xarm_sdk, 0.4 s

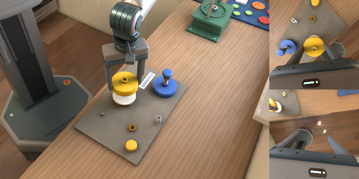R 496 -250 1172, 0 0 -100, 0 -100 0, 128. L 617 105 964, -1 0 -100, -42 -91 0, 91. Camera 1029 -265 1624, -44 44 -78, 68 73 4
right.set_servo_cartesian([496.2, -249.9, 1171.7, -180.0, 0.1, 0.0])
right.set_gripper_position(850)
left.set_servo_cartesian([617.1, 105.5, 963.9, 179.8, 0.3, -24.9])
left.set_gripper_position(604)

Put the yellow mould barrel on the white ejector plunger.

right.set_servo_cartesian([496.2, -249.9, 1171.6, -180.0, 0.1, -0.1])
left.set_servo_cartesian([617.0, 105.0, 943.9, 179.8, 0.2, -25.0])
left.set_gripper_position(539)
